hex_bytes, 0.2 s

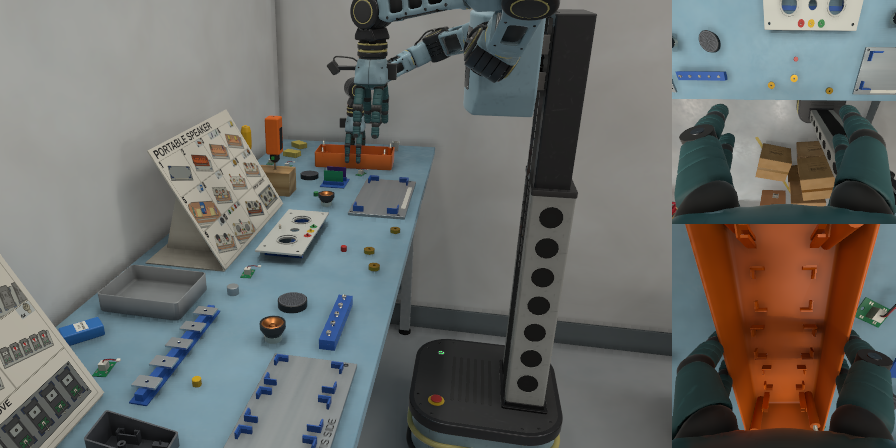R 62 562 1960, 0 100 0, -17 0 -99, 112, tips 19 -64 130, 19 65 131, -19 65 131, -19 -65 131. L 71 284 1215, 0 100 0, 22 0 98, 112, tips 19 66 131, 19 -66 131, -19 -66 131, -19 66 131. Base. Camera 597, 0 39 92, 100 1 0

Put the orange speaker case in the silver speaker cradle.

80084C6B47FE80786120E800800800800800800800800800800800800803804800800800800000800800800800800800800800800800800800800800800
